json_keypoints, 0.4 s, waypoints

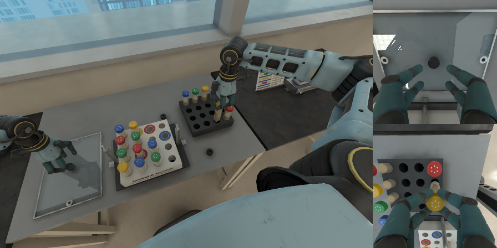R 440 -356 161, 0 0 -100, -99 13 -1, 6, tips 19 -10 130, 19 12 130, -19 14 130, -19 -12 131. L 523 269 68, 0 0 -100, 99 -15 0, 43, tips 19 29 131, 19 -30 131, -19 -30 131, -19 30 131. Base. Camera 120 -34 610, 53 -27 -81, -45 -89 0
{"right": {"points": [439.9, -355.8, 281.1, 453.3, -357.6, 161.1, 427.6, -354.3, 161.0], "thumb": [18.9, -9.9, 129.8], "index": [18.6, 12.2, 130.1], "middle": [-18.6, 13.9, 130.2], "ring": [-18.6, -11.9, 130.6]}, "left": {"points": [523.4, 269.5, 188.1, 554.6, 264.8, 68.1, 492.3, 273.9, 68.1], "thumb": [18.6, 29.4, 131.3], "index": [18.6, -29.7, 130.8], "middle": [-18.6, -29.7, 130.8], "ring": [-18.6, 29.6, 131.3]}, "base": [0.0, 0.0, 0.000]}

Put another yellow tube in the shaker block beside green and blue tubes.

{"right": {"points": [449.6, -266.4, 346.3, 459.8, -268.5, 226.3, 440.0, -265.9, 226.2], "thumb": [19.1, -0.9, 124.8], "index": [18.6, -3.7, 122.1], "middle": [-18.6, -3.1, 122.2], "ring": [-18.6, 5.8, 121.6]}, "left": {"points": [524.1, 270.6, 188.0, 554.8, 265.3, 67.8, 492.0, 274.6, 68.1], "thumb": [18.6, 29.6, 131.2], "index": [18.6, -29.2, 131.6], "middle": [-18.6, -29.2, 131.6], "ring": [-18.6, 29.3, 131.6]}, "base": [0.0, -0.1, 0.000]}
